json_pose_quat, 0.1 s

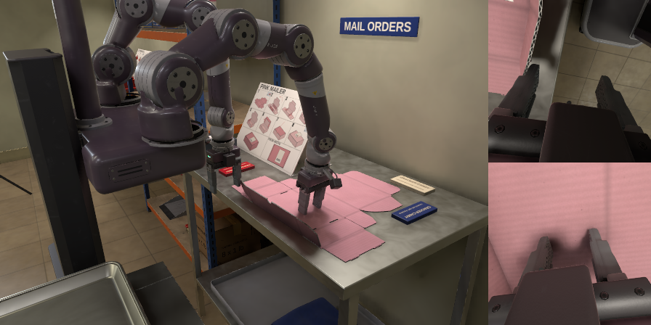R 475 -129 17, -1 16 -99, 100 6 0, 49. L 310 80 53, -1 0 -100, -100 0 1, 75. Base. Camera -204 -871 560, 49 79 -37, 84 -54 -4
{"right": {"position": [0.475, -0.129, 0.017], "rotation": [0.059, -0.683, -0.726, -0.058], "gripper": 0.049}, "left": {"position": [0.310, 0.080, 0.053], "rotation": [0.004, 0.709, -0.705, -0.001], "gripper": 0.075}, "base": [0.000, 0.000, 0.000]}

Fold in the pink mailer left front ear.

{"right": {"position": [0.472, -0.128, 0.008], "rotation": [0.064, -0.682, -0.726, -0.060], "gripper": 0.050}, "left": {"position": [0.335, 0.076, 0.053], "rotation": [0.001, 0.706, -0.708, -0.001]}}
